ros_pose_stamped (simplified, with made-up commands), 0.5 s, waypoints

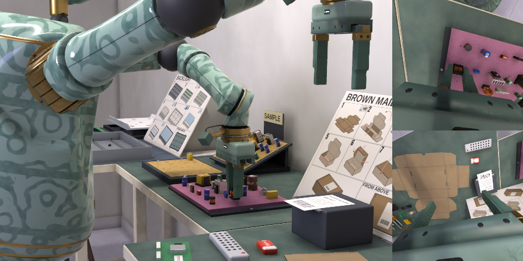R 508 -426 322, 0 0 -100, 0 100 0, 110. L 481 -19 42, 1 1 -100, -10 99 1, 23. Base. Camera 26 -1262 374, 28 95 -14, 96 -28 0
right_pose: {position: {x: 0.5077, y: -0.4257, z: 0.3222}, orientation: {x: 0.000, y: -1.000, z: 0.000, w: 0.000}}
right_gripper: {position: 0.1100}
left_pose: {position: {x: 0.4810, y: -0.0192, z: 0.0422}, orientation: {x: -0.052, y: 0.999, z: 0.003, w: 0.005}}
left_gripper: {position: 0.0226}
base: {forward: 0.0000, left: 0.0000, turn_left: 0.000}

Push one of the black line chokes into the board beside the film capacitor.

right_pose: {position: {x: 0.5075, y: -0.4253, z: 0.3224}, orientation: {x: 0.000, y: -1.000, z: 0.000, w: 0.000}}
left_pose: {position: {x: 0.4796, y: 0.1010, z: 0.0838}, orientation: {x: -0.053, y: 0.999, z: 0.003, w: 0.005}}
left_gripper: {position: 0.0003}
